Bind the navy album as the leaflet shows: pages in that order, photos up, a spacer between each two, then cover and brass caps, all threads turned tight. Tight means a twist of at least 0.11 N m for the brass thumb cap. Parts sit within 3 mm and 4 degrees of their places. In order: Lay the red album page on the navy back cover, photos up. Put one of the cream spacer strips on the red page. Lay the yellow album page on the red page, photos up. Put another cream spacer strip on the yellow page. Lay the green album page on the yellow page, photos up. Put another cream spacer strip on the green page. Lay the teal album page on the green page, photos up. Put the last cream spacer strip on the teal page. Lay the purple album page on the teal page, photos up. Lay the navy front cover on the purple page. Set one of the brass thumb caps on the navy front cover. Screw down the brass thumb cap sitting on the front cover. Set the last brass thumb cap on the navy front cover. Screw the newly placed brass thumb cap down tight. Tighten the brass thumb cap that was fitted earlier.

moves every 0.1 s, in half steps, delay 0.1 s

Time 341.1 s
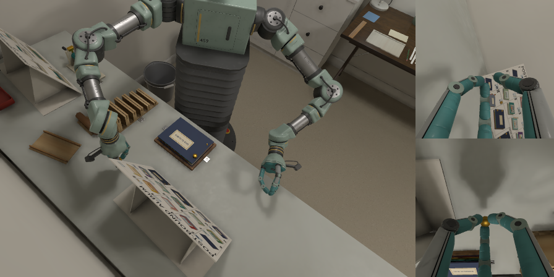C555 R447727376504600502472499596012t500487646i513507646m487507646e421651439 L587722347472508404514402488012t500527647i508496647m495497645e651683443

R620464580504498496500
R631468568
R635472558502496498500
R640476549
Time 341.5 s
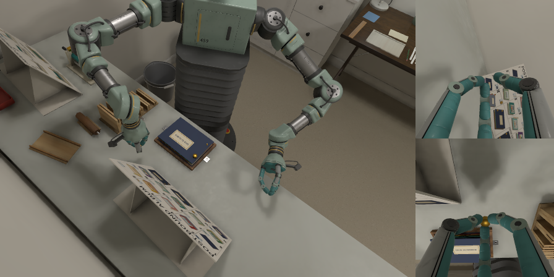C555 R465722389506600504471498596012t500487646i513507646m487507646e418647441 L587722347472508404515402487012t500527647i508496647m495497645e651683443

R644480543
R644484537500498500500
R647486533500498502500
R647488529498498502500
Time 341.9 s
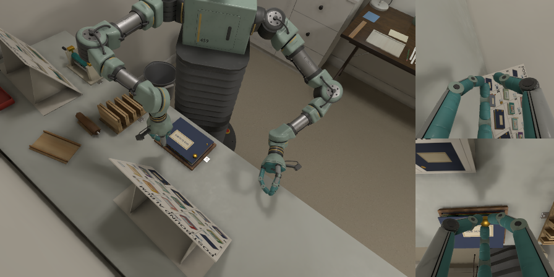C555 R487719395506600504469498595012t500487646i513507646m487507646e426646435 L587722347472508404515402487012t500527647i508496647m495497645e651683443

R649492527498498502500
R647496527496498504500
R647500527496498504500
R635506524496498506500
